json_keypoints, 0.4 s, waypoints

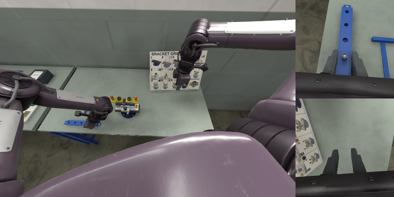R 427 -299 232, 0 0 -100, -94 33 0, 25. L 458 301 34, 24 66 -71, 94 -34 0, 28. Base. Camera 123 -22 677, 52 -16 -84, -30 -96 0
{"right": {"points": [426.9, -299.2, 352.0, 448.5, -306.8, 232.1, 405.8, -291.7, 232.0]}, "left": {"points": [429.1, 222.2, 118.9, 480.5, 293.3, 33.7, 435.8, 309.7, 33.7]}, "base": [0.0, 0.0, 0.000]}

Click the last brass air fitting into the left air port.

{"right": {"points": [428.2, -299.1, 351.7, 449.2, -306.8, 231.6, 406.4, -292.0, 231.8]}, "left": {"points": [428.9, 222.3, 119.1, 468.4, 297.7, 33.8, 447.7, 305.3, 33.8]}, "base": [0.1, 0.0, -0.001]}
